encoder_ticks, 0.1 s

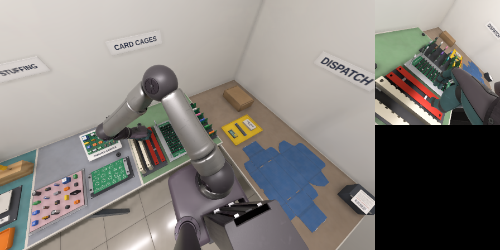R joints -22 50 38 93 -56 83 157, 425 255 159, 0 0 -100, 27 -96 0, 29, tips 15 25 124, 24 69 125, 6 69 125, -10 40 66, -21 39 59. Torso joints 808. Base. Camera 9 132 824, 52 -19 -84, -34 -94 0
1801,2619,2482,3112,1409,2998,3831,29,15,25,124,24,69,125,6,69,125,-10,40,66,-21,39,59,808,0,0,2048

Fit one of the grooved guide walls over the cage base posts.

1736,2727,2457,3005,1431,3018,3906,28,15,25,125,24,68,125,6,68,126,-10,41,66,-21,39,60,807,0,0,2048
